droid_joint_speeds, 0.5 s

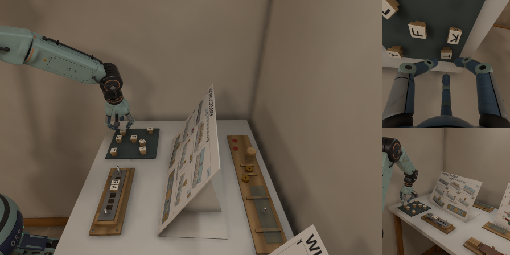R joints -27 14 101 18 48 -137, 406 291 66, -1 34 -94, -88 45 18, 38, tips 0 -27 147, 23 14 147, -23 13 147. Torso joints 147. Base. Camera 547 -558 618, 14 81 -58, 99 -17 1

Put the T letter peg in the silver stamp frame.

[0.00, 0.06, 0.06, 0.04, -0.12, -0.04, 0.73, 0.000, 0.000, 0.000, 0.000, 0.000, 0.000, 0.000, 0.000, 0.000, 0.000, 0.000, 0.000, 0.000]
